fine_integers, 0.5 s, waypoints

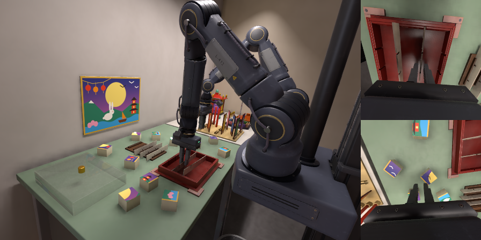R 440 -130 118, 0 1 -100, 0 100 1, 14. L 372 129 33, 0 1 -100, 100 6 0, 14. Base. Camera 27 704 404, 53 -80 -27, -81 -58 10
44017,-13044,11846,-27,31412,80,1406,37160,12902,3314,-21461,-22861,-30,1376,0,0,0

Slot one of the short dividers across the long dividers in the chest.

44044,-13042,11815,0,31426,-6,1406,41413,12803,8126,-21467,-22883,-23,1376,-34,-17,1
